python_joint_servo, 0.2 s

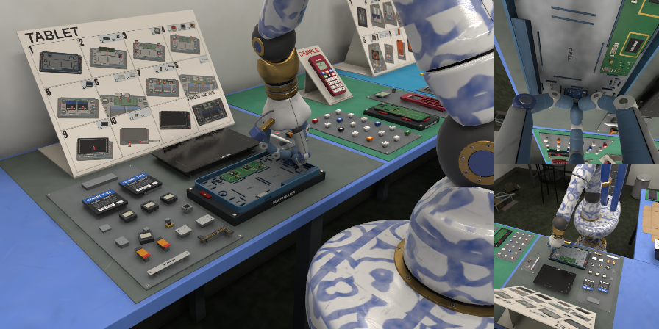R joints -12 27 -25 119 -6 34 16, 448 -126 25, 0 -25 -97, 93 -36 9, 6, tips 0 -14 132, 9 7 132, -6 3 131. Torso joints 412. Base. Camera -84 497 419, 65 -61 -45, -68 -73 -1
arm.servo_j([-0.213, 0.469, -0.443, 2.080, -0.097, 0.592, 0.274])
arm.gripper.move(0.006)
arm.move_thumb(0.000, -0.014, 0.132)
arm.move_index(0.009, 0.007, 0.132)
arm.move_middle(-0.006, 0.003, 0.131)
torso.move(0.412)
base.move(0.000, 0.000, 0.000)

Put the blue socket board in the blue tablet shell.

arm.servo_j([-0.211, 0.473, -0.443, 2.080, -0.095, 0.588, 0.275])
arm.gripper.move(0.015)
arm.move_thumb(0.000, -0.022, 0.133)
arm.move_index(0.016, 0.010, 0.133)
arm.move_middle(-0.013, 0.007, 0.131)
